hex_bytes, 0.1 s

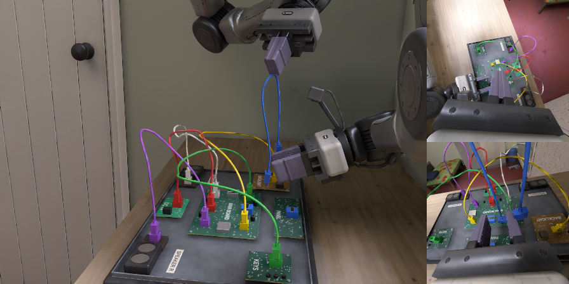R 119 236 674, -93 36 11, 12 -1 99, 32. L 101 59 688, -40 68 -62, -84 0 54, 0. Base. Camera 344, 0 27 96, 100 -1 0

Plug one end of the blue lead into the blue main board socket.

80F8118348097FF7F5A93800800800800800800FFF800800800
